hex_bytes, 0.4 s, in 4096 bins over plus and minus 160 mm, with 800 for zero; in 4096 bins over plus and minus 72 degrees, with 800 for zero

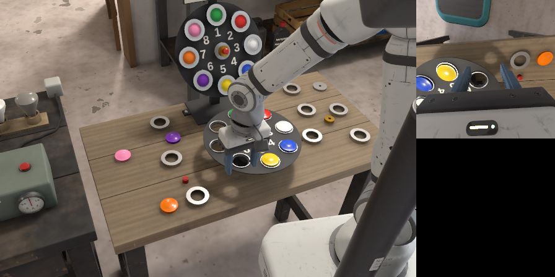R 98 736 697, 1 100 1, -92 1 -40, 58. Camera 847, 2 68 73, 100 -2 0

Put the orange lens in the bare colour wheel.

799C8B914800800800790
